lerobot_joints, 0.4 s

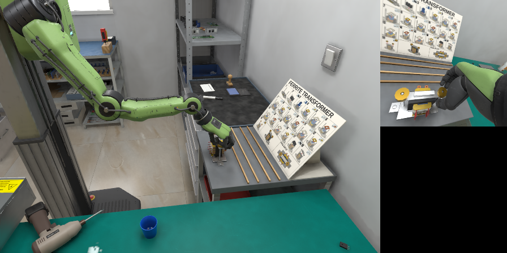R joints 28 11 66 -57 34, 650 -276 942, 10 16 -98, 84 -54 0, 35, tips 14 21 125, 23 72 126, 7 72 125, -10 40 65. Torso joints 877. Base. Camera 393 -1007 1519, 15 83 -54, 98 -18 -1
{"j1.pos": 27.7, "j2.pos": 11.3, "j3.pos": 66.2, "j4.pos": -57.2, "j5.pos": 34.1, "grip.pos": 37, "thumb_x.pos": 14.5, "thumb_y.pos": 21.4, "thumb_z.pos": 124.6, "index_x.pos": 23.5, "index_y.pos": 71.8, "index_z.pos": 125.6, "middle_x.pos": 6.8, "middle_y.pos": 71.8, "middle_z.pos": 125.2, "ring_x.pos": -9.9, "ring_y.pos": 40.3, "ring_z.pos": 65.3, "t1.pos": 877.2, "forward.pos": 0.0, "left.pos": 0.0, "turn_left.pos": 0.0}

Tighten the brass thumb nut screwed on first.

{"j1.pos": 28.3, "j2.pos": 10.1, "j3.pos": 65.7, "j4.pos": -55.8, "j5.pos": 9.5, "grip.pos": 37, "thumb_x.pos": 14.4, "thumb_y.pos": 21.5, "thumb_z.pos": 124.6, "index_x.pos": 23.2, "index_y.pos": 72.1, "index_z.pos": 125.6, "middle_x.pos": 6.9, "middle_y.pos": 72.8, "middle_z.pos": 125.3, "ring_x.pos": -9.9, "ring_y.pos": 40.2, "ring_z.pos": 65.3, "t1.pos": 877.2, "forward.pos": 0.0, "left.pos": 0.0, "turn_left.pos": 0.0}
